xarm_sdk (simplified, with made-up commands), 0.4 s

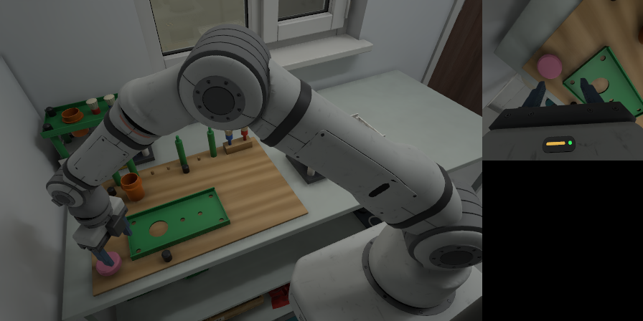R 382 534 70, 0 -1 -100, 79 -61 1, 70. Base. Camera -70 375 674, 68 -25 -69, -38 -92 -5
arm.set_servo_cartesian([382.0, 534.4, 69.8, 179.7, 0.6, 52.5])
arm.set_gripper_position(541)
base.move(0.0, 0.0, 0.0)

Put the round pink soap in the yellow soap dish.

arm.set_servo_cartesian([377.7, 571.1, 56.9, 179.8, 0.1, 55.0])
base.move(-0.1, 0.0, 0.0)
